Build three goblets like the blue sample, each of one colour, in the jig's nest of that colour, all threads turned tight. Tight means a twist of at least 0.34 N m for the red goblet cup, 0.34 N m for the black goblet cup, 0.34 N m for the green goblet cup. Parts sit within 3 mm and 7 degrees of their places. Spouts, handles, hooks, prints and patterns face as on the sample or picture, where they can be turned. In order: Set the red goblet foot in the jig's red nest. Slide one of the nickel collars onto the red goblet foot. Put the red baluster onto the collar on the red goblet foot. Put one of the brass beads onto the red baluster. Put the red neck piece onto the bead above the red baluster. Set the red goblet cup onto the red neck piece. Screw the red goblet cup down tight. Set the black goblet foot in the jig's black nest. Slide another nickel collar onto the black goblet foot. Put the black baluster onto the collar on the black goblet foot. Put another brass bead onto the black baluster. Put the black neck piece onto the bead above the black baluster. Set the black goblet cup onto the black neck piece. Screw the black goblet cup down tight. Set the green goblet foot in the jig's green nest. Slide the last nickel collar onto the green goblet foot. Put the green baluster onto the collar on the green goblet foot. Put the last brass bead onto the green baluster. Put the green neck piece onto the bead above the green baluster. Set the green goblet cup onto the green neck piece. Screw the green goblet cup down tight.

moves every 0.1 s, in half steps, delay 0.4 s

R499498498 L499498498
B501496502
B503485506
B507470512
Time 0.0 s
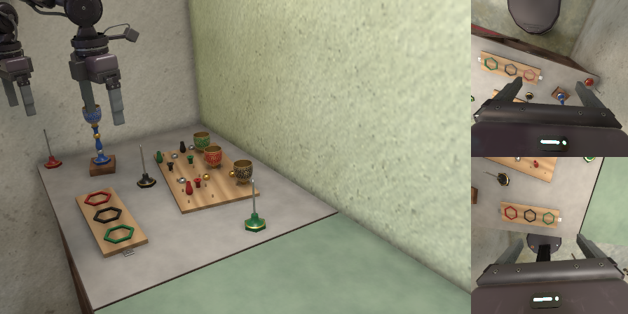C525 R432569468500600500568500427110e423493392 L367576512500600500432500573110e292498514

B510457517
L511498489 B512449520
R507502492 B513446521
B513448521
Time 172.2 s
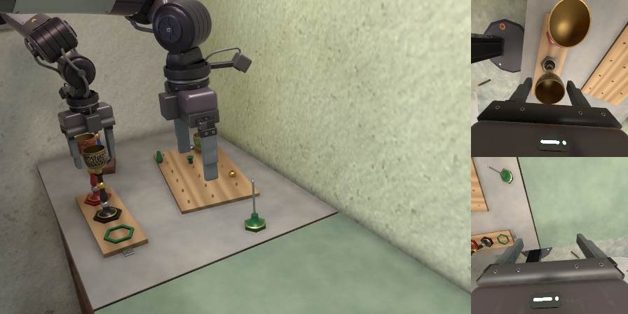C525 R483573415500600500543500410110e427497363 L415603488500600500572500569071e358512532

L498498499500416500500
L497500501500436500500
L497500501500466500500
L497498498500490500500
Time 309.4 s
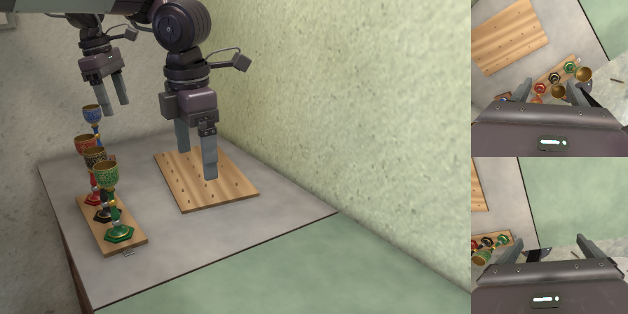C525 R483573415500600500543500410110e427497363 L431573495516599497484499401071e348496523

hold
hold
L497500498
hold
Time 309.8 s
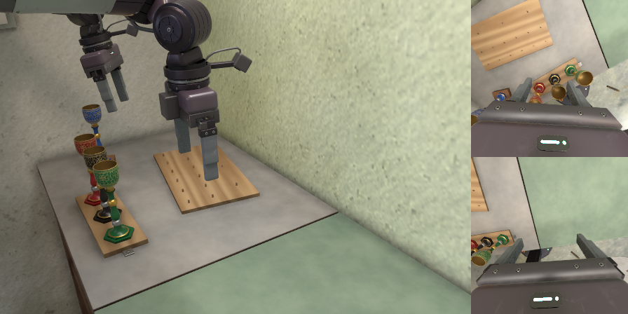C525 R483573415500600500543500410110e427497363 L432572496517599498490499400071e348497524

hold
hold
hold
hold
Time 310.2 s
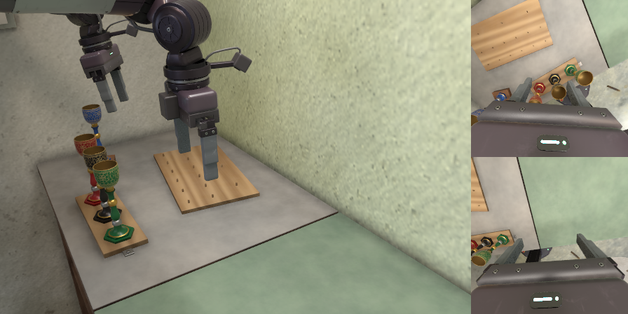C525 R483573415500600500543500410110e427497363 L432572496517599498490500400071e348497523

hold
hold
hold
hold
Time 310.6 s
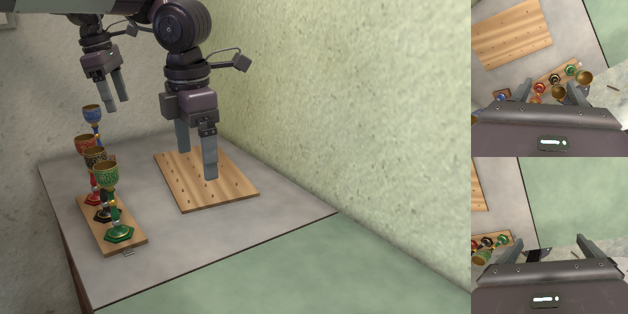C525 R483573415500600500543500410110e427497363 L432572496517599498490500400071e348497524

done
